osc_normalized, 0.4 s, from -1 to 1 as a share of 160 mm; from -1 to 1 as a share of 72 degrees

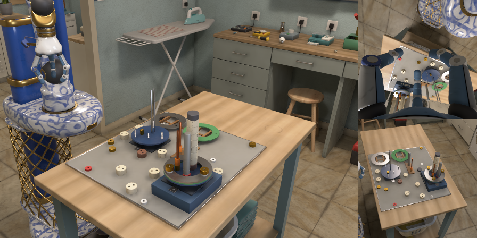R 305 -172 1119, 0 0 -100, 14 99 0, 58, tips 0 -41 147, 30 17 147, -30 17 147. Base. Camera 1341 -860 1538, -52 73 -45, 81 58 1

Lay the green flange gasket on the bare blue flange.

[0.050, 0.056, -0.071, -0.009, -0.001, -0.051, 0.53, 0.000, 0.025, -0.007, -0.017, -0.010, -0.008, 0.017, -0.010, -0.008, 0.000, 0.000, 0.000]
